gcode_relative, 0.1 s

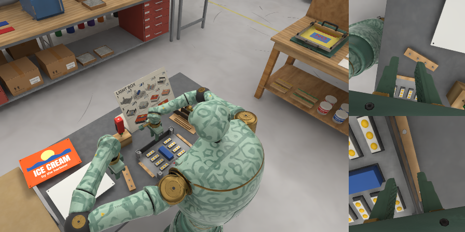R 495 -77 79, 0 0 -100, 100 -5 0, 31. L 321 308 307, 0 1 -100, 100 0 0, 25. Base. Camera -229 554 1305, 46 -51 -73, -70 -71 5

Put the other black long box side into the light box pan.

T1 G91 G1 X0.2 Y-6.2 Z11.8 A0.1 B-0.2 C-4.2 S31.3
